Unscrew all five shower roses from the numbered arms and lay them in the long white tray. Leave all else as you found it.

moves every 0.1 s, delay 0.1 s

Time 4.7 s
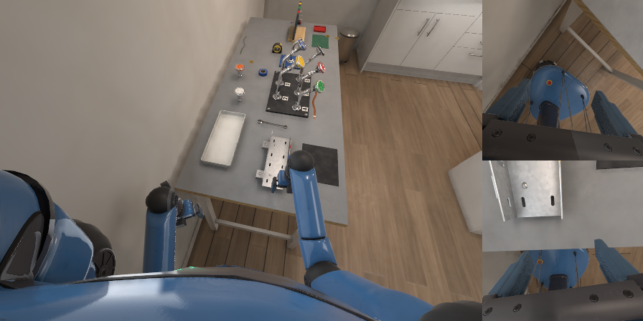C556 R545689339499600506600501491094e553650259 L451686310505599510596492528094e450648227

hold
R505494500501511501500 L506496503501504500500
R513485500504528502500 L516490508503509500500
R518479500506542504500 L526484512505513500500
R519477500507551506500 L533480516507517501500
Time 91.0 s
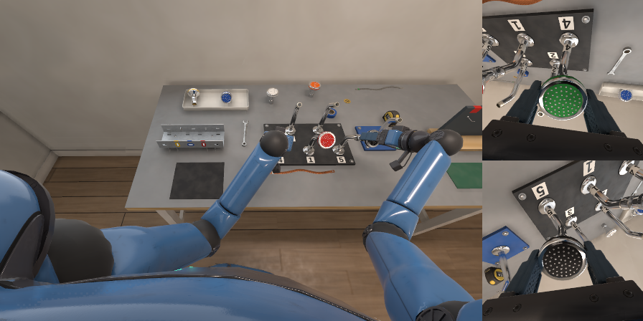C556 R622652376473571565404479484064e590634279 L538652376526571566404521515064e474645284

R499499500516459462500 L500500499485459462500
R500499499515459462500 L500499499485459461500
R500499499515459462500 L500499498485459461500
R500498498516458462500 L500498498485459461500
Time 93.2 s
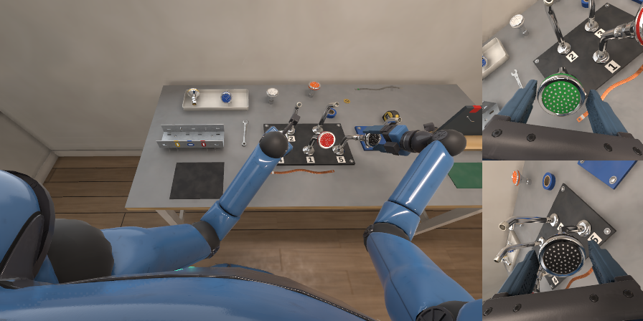C556 R622651375473571565557566452076e590634278 L538651375526570566562540432076e474645283

R500500499485540537500 L499500499515540537500
R500499499484541538500 L500500500515541538500
R499500500484541538500 L500500500515541539500
R500500501484541538500 L500500501515541539500
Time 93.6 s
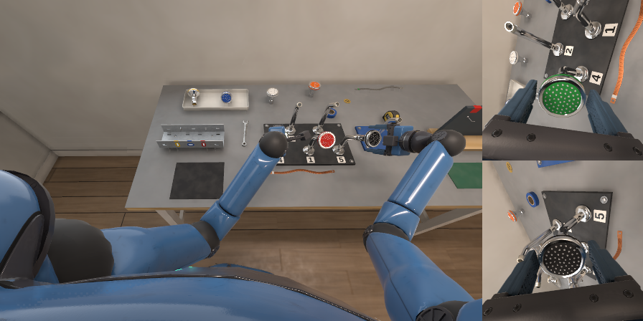C556 R622651376473571565479562424076e590634279 L537651375526571566485570431076e474645284

R500500501484542538500 L500500501515541539500
R500500500484542538500 L500499500515541538500
R499500500484541538500 L500500499515541538500
R499500500485541538500 L500500500515541539500
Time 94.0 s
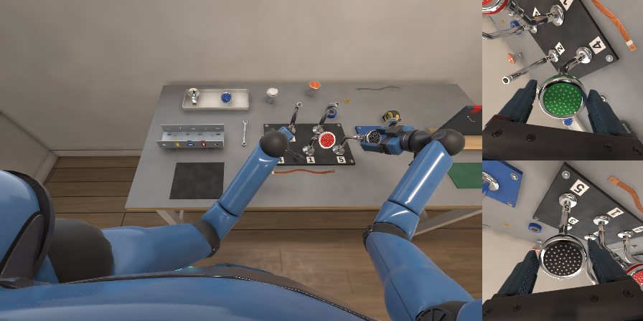C556 R622651376473571565419520445076e590634278 L537651375526571566422556471076e474645283

R500500500485541538500 L500500500515541539500
R500500500484541538500 L500500500515542538500
R500500500484541538500 L500500500515541538500
R499500500484541538500 L500500501515541539500
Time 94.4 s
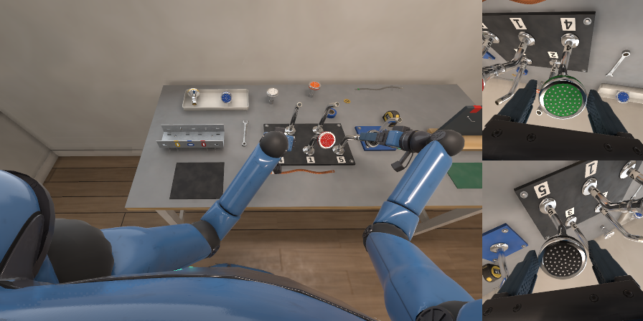C556 R622651376473571565408460506076e590634279 L538651375526571566407501536076e474645283

R500500500484542538500 L500500500515541539500
R500499500485542538500 L500500500515541538500
R500499500485541538500 L500500500515541538500
R500500500485541539500 L500500500515541539500
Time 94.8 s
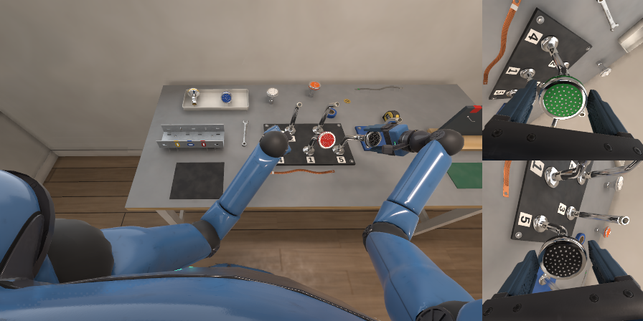C556 R622652376474571565466430563076e589634279 L538652375526571566460446574076e474645284

R500500501484541539500 L500500500515541539500
R499500500484541538500 L500500500515542538500
R499500500484542538500 L500500501515542538500
R500500500485539535478 L500500501514538536478
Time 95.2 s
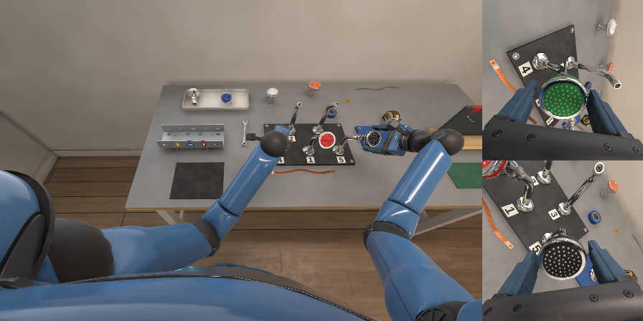C556 R622652376473571565549452573076e590634279 L538652376526571565544431557076e474645284

R500500500491524522500 L500500500509523522500
L500500499503508508500
L500500499501501501500
R500499500 L500499500
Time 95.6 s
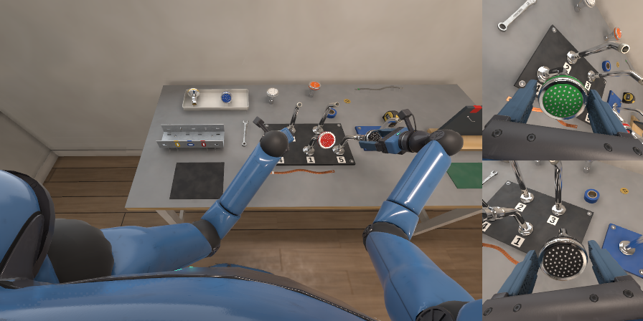C556 R622652376473571565584484552076e590634279 L538652376526571566581447525075e474645284

hold
R499499500501497497500 L500499500499497497500
R500499500507482484500 L500499500494483484500
R500499500513467470500 L500499500488467469500
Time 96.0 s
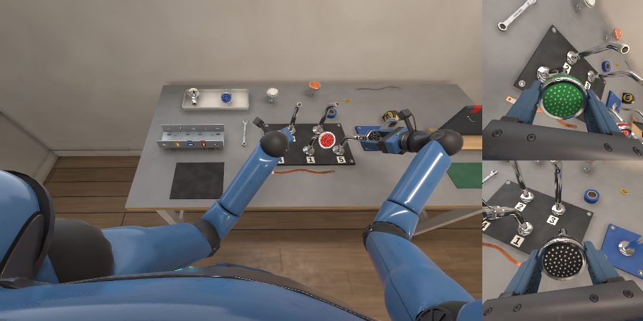C556 R622652376473571565583482554064e590634279 L538652376526571566580446527064e474645284

R500499500515460463500 L500499500485460462500
R500499500516459462500 L500499500485459461500
R500499500516459462500 L499500500485459462500
R500499500516459462500 L499500500485459461500
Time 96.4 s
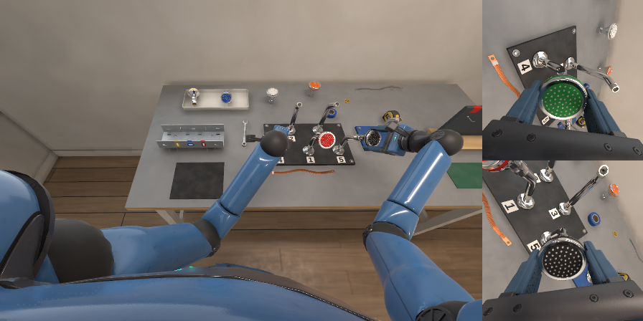C556 R622652376473571565523439576064e590634279 L538652376526571566517430569064e474645284

R500499500516458462500 L499500499485459461500
R500499499516459462500 L499500499485459462500
R500499499516459462500 L500500499485458462500
R500499500516458462500 L500500499485458462500
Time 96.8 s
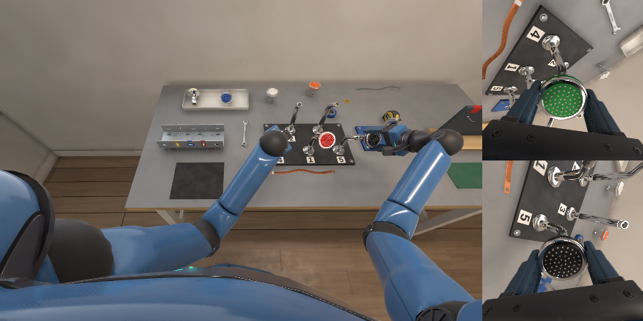C556 R622652376473571565442434548064e590634279 L538652376527571565437461567064e474645284

R499499500516458462500 L499500499485459462500
R499499500516459462500 L500500499485458462500
R500499500516459462500 L500500499485458462500
R500499499516458462500 L500500499485458462500
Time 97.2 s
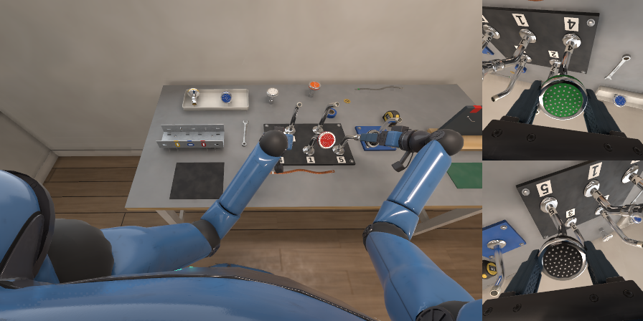C556 R622652376473571565404486476064e590634279 L538652376526571566405529507064e474645284

R500499499516458462500 L500500498485458462500
R500498499516458462500 L500499498485459462500
R500498498516458462500 L500499498485459462500
R500497498516459462500 L500498497485459462500
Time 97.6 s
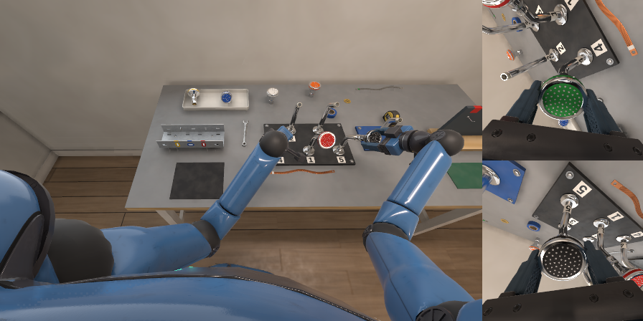C556 R622652376473571565437539432064e590634278 L538652376526571566442566452064e474645283

R500497498515459462500 L500497497485459461500
R501496497516459462500 L499497497485459461500
R501496497516458462500 L499496496485459461500
R501496496515461464500 L499496496486461464500
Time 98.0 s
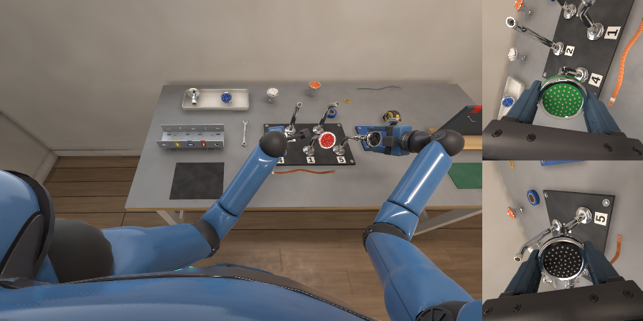C556 R622652375473571565517570431064e589635278 L537652375526571566523562425064e474645283

R501495496509476478500 L499496496491476478500
R501495497503492492500 L499495496497492492500
hold
hold
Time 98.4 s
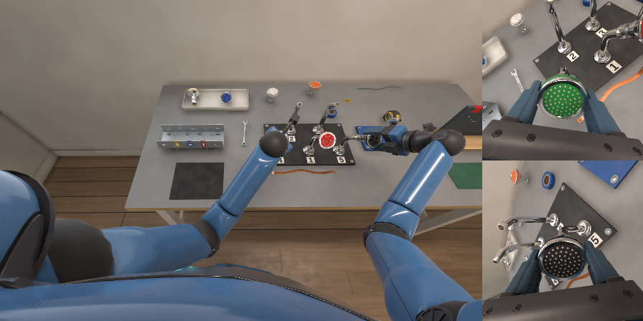C556 R621652375472571565563564456064e589634278 L537652375526571565567535435064e473645282

R501495496501501500512 L499495496501500500512
hold
hold
hold
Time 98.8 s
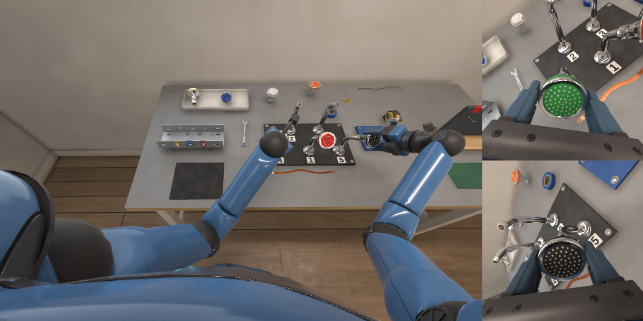C556 R622652375473571565563565456064e589635277 L537651374526571566568535435075e474645282

hold
hold
R500502501498503503500 L500501501501503503500
R500502502493517516500 L500501502506518516500
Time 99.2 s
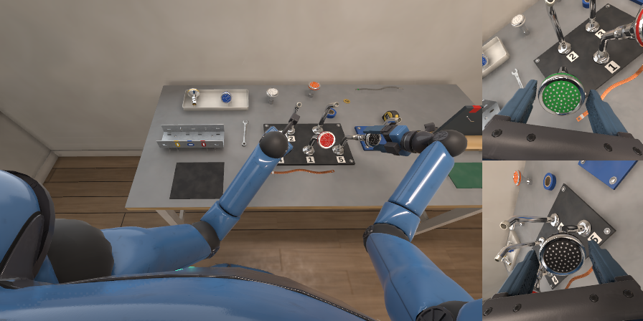C556 R622651375473571565561565454076e590635279 L537651375526570566566537434076e474645283

R500501501487533530500 L500500501512533531500
R499500500484540537500 L500500500514540537500
R499499500484541538500 L500500499515541538500
R500499500485542538500 L500499500515541539500
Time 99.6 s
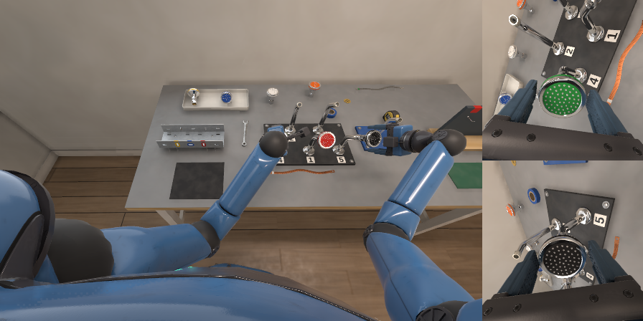C556 R622651375473571565501568426076e590634278 L537651375526571566507566426076e474645283

R500500500484542538500 L500500500515541539500
R500501500484541538500 L500500501515542538500
R500500500484541538500 L500500501515542538500
R499500500484541538500 L500500500515541539500
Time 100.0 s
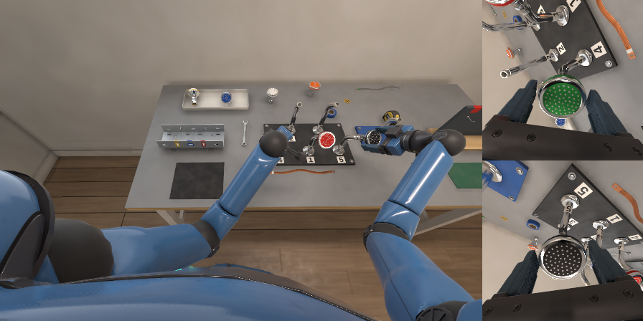C556 R622651375473571565419520445076e590634278 L537651375526571566422556471076e474645283

R499499500485541538500 L500500500515541539500
R500500500485542538500 L500500500515541538500
R500500500484541538500 L500500500515541538500
R500500500484541538500 L500500500515541539500
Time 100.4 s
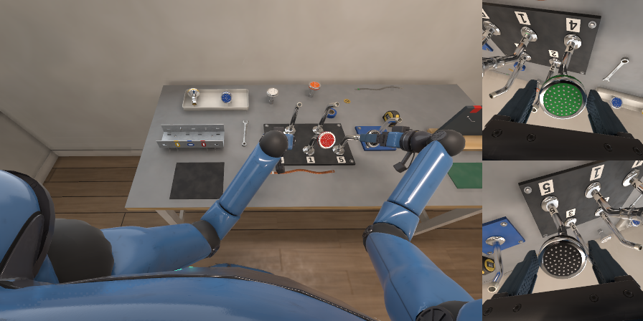C556 R622651376473571565406467497076e590635278 L537651375526571566404509528076e474645284

R500500501484541538500 L500500500515541539500
R499500501485542538500 L500500500515541538500
R499500500485542538500 L500500500515541538500
R500500499484541539500 L500500500515542539500
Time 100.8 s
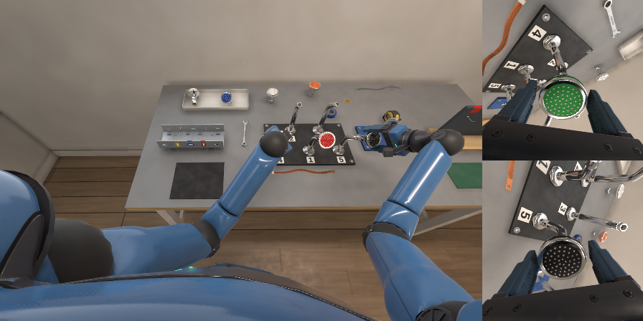C556 R622651376474571565466430562076e589635279 L538651375526571566460446574076e474645283

R500500500484541539500 L500500500515542539500
R500500500485541538500 L500500501515541538500
R500500500485542538500 L500500501515541538500
R500499500484541538500 L500500500515541538500
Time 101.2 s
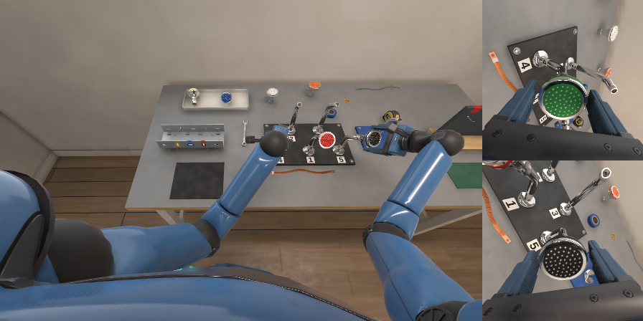C556 R622652376473571565539446575076e590634279 L538652376526571566534430563076e474645284

R499500500485538535478 L500500499514538536478
R499500500491524522500 L500500500509524522500
hold
R500499500500501501500 L499500500501501501500
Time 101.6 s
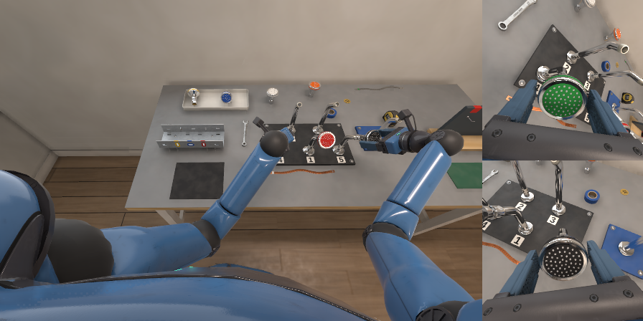C556 R622652376473571565584484552066e590634279 L538652376526571566581447525076e474645284

hold
L500499499
R500500500501497497500 L500499499499497497500
R500500500506482484500 L500499499493483484500
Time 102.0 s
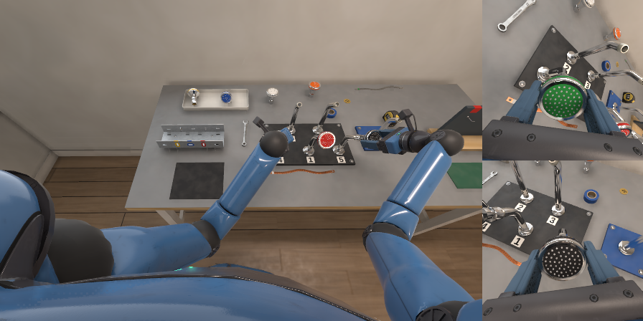C556 R622652376473571565583482553064e590634279 L538652376526571566580446527064e474645284

R500500499512467469500 L500499499488467469500
R500500499515460463500 L500499499485460462500
R500499500515459462500 L500499499485459461500
R500499500516459462500 L500499499485459462500
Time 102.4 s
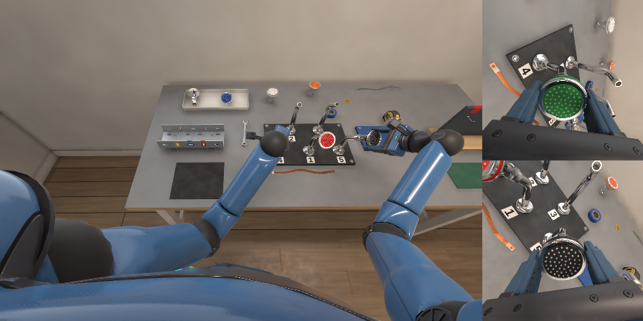C556 R622652376473571565533443575064e590634278 L538652376526571566528429565064e474645284

R500499500516458462500 L500499499485459461500
R500499500516458462500 L500499499485458461500
R500499500516459462500 L500499499485459462500
R500499500516459462500 L500499499485459462500
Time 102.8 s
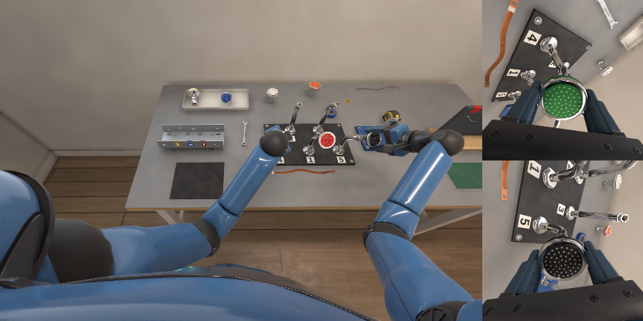C556 R622652376473571565451432554064e590634279 L538652376526571566445455571064e474645284

R500499500516459462500 L500499499485458462500
R500499500516459462500 L500499499485458462500
R500499500516458462500 L500499499485459462500
R500499500516458462500 L500499499485459462500
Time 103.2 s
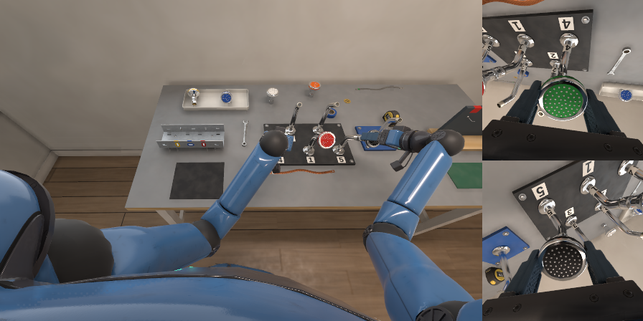C556 R622652376473571565405470493064e590634279 L538652376526571565404514524064e474645284

R500499500516459462500 L500499499485458461500
R500499499516459462500 L500499498485458461500
R500498499516458462500 L500498498485459462500
R500498499516458462500 L499498497485459462500
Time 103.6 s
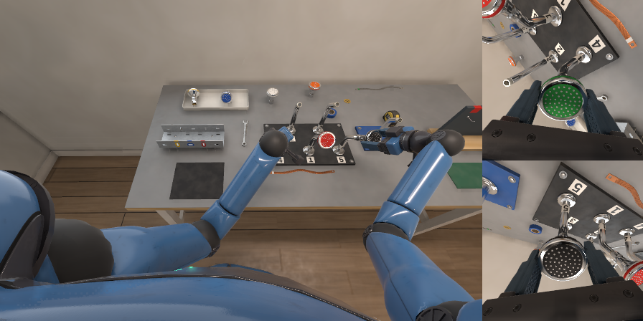C556 R622652376473571565429532437064e590634278 L538651375526571566434563459064e474645283

R500497498516459462500 L499497497485458462500
R500497498516459462500 L499497497485458462500
R500496497516458462500 L499496496485459462500
R500496497516458462500 L499496496485459461500
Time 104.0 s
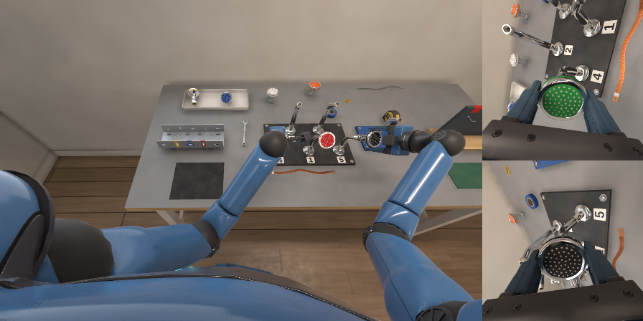C556 R622651375473571565506569428064e589635278 L537651375526571566513565425064e474645283

R501496496515461464500 L499495495486461464500
R501496496509476478500 L499495495492476478500
R501496496503492492500 L499495496497492492500
hold
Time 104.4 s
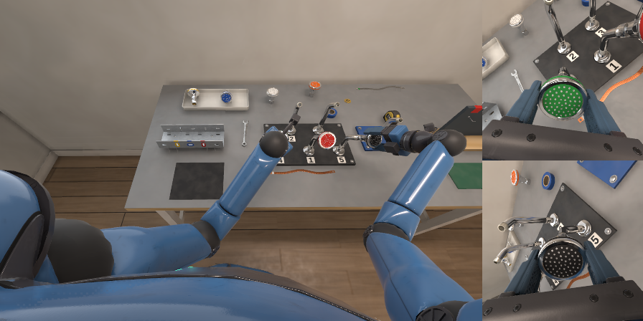C556 R622651375473571565562564456064e590634277 L537651374526571565567536435064e474645282

hold
R501496496500501500512 L498495496501500500512
hold
hold
hold
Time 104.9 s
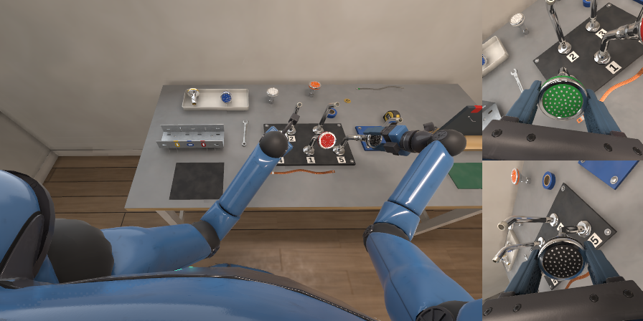C556 R622651375473571565563564456065e590634277 L537651374526571566567535435070e473645282

R499499499499503503500 L500500498501503503500
R499501501493518516500 L501501501506518517500
R500502502487533531500 L501501502512533531500
R500501501485540537500 L500500502515540537500
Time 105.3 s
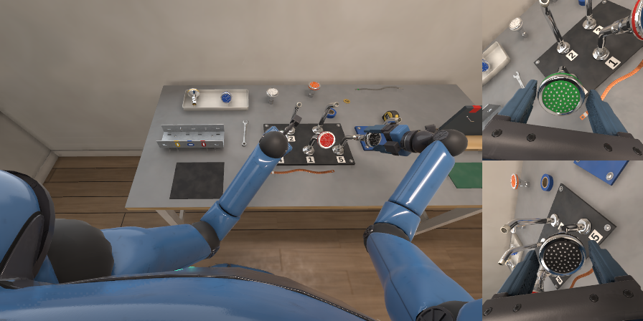C556 R622650375473571565550568447076e590635279 L537650374526571566555545430076e474645284

R500499500484541538500 L499500500515541538500
R499499499484541538500 L499500499515541539500
R499500500484542538500 L500500499515541539500
R500501500484542538500 L501500500515541538500
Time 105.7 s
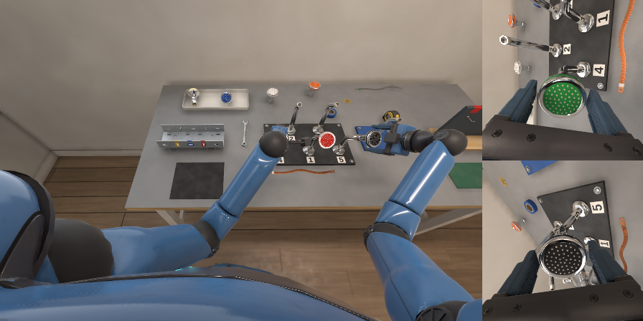C556 R622651375473571565459553426076e590634279 L537651375526571566464570439076e474645283

R500500501484541538500 L500500501515542539500
R500500500485541538500 L500500501515542539500
R499500500485541538500 L500500500515541538500
R499500500484542538500 L500500500515541538500
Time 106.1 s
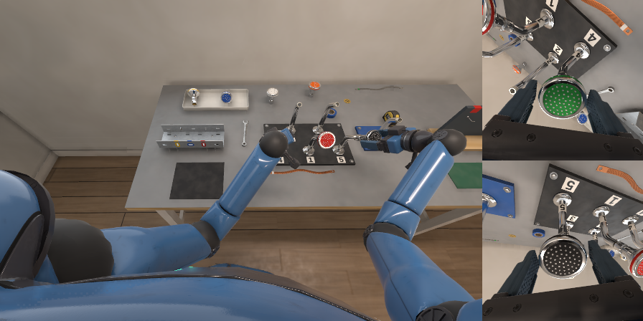C556 R622651375473571565410505457076e590634278 L537651375526571566411545487076e474645283

R500499500484541538500 L500500500515541539500
R500500500484541539500 L500499500515541539500
R500500500484541539500 L500500500515541539500
R500500500484541538500 L500500500515541538500
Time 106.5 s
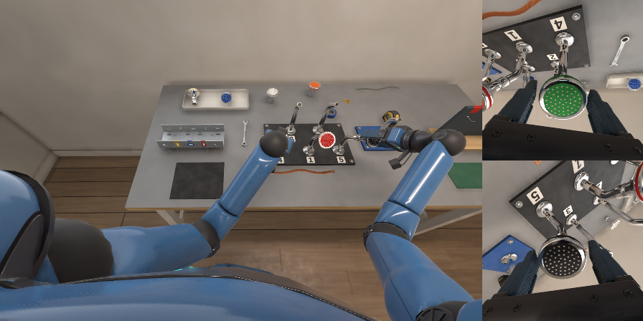C556 R622651376473571565418448522076e590634279 L537651375526571566414485550076e474645284

R500500500484542538500 L500500500515541538500
R499500500485542538500 L499500500515541538500
R499500500485541538500 L500500500515541539500
R500500500484541538500 L500500500515542539500
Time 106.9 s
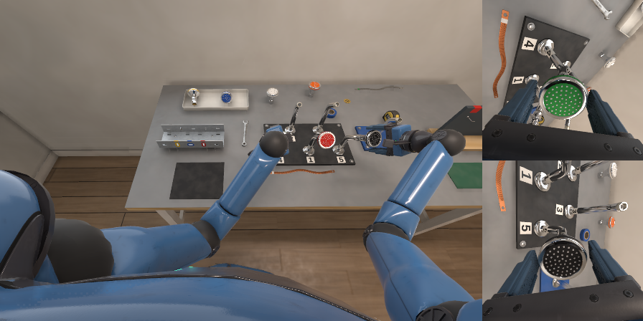C556 R622651376473571565487430570076e590635278 L537651375526571566480437575076e474645283

R500500500484541538500 L500500501515542538500
R500500501484541538500 L500500501515541538500
R500500501485539535478 L500500500515538536478
R500499500491524522500 L500500499509524522500
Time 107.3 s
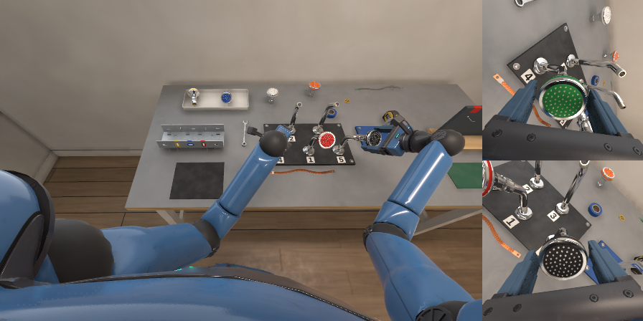C556 R622651376473571565573471562076e590634279 L538651375526571566569439539076e474645284

L500500499503508508500
R500500499500501501500 L500499500
hold
hold
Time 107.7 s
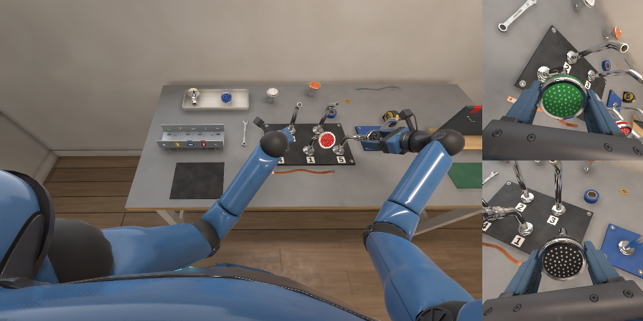C556 R622651376473571565584484552064e590634279 L538651375526571566581447525064e474645284

R500500500501497497500 L500499500499497497500
R500500500507483484500 L500499500494482483500
R500500500513467469500 L500499500488467469500
R500500500515460463500 L499499500485460463500
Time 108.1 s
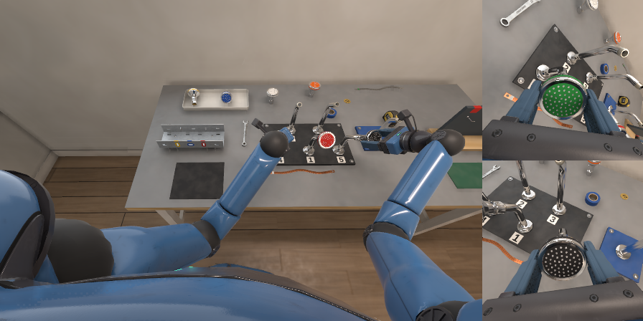C556 R622651376473571565569467565064e590634279 L538651375526571566564437543064e474645284

R500500500516459462500 L499499500485459461500
R500500500516459462500 L499499500485459461500
R500500500516459462500 L499500500485459462500
R500499500516459462500 L499500499485459462500
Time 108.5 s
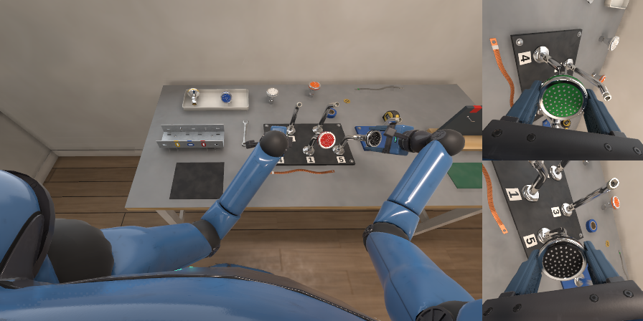C556 R622651376473571565502433574064e590634279 L538651375526571565496433574064e474645284

R500499500516459462500 L499500499485458461500
R500499500516458462500 L499500499485458461500
R500499500516458462500 L499500499485459462500
R500499500516459462500 L500500499485459462500
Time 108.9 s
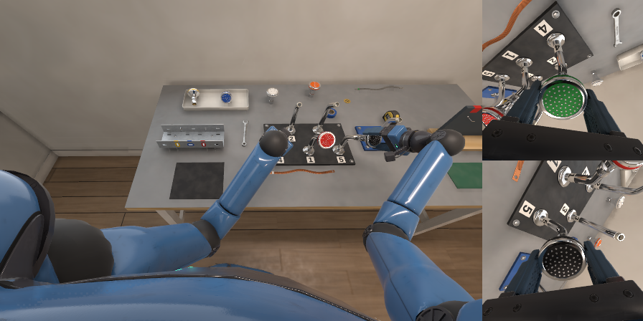C556 R622651376473571565426441534064e590634279 L538651375526571566422475558064e474645284

R500499500516459462500 L500500499485458462500
R500499500516458462500 L500500499485458462500
R499499500516458462500 L500500499485459462500
R499499500516458462500 L500500498485459462500
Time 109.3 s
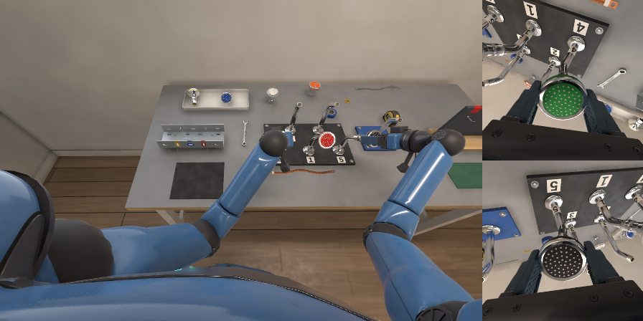C556 R622651376473571565408501461064e590634278 L537651375526571566410542491064e474645284

R499498499516458462500 L500499498485458462500
R500498499516458462500 L500499497485459461500
R500497498516458462500 L500498497485459461500
R500497498515459462500 L500497497485459461500
